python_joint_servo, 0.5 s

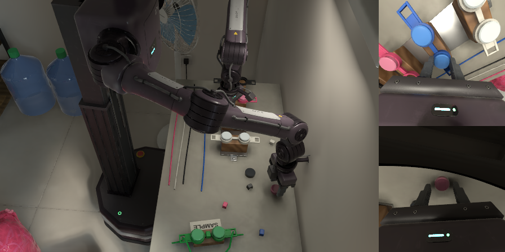R joints 89 24 -124 57 -60 17 107, 598 -245 31, 0 0 -100, 36 -93 0, 50. L joints 94 13 -113 102 -68 -1 145, 391 8 84, 0 0 -100, -56 -83 0, 35. Torso joints 762. Base. Camera 425 -903 1057, -13 64 -76, 98 19 -1
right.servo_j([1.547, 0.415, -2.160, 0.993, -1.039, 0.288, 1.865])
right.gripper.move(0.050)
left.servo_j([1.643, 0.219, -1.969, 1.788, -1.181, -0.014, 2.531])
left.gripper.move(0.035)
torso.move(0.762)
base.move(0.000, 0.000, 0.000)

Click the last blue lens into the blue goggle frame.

right.servo_j([1.554, 0.427, -2.156, 1.014, -1.041, 0.278, 1.871])
left.servo_j([1.654, 0.221, -1.973, 1.805, -1.178, -0.015, 2.553])
left.gripper.move(0.000)
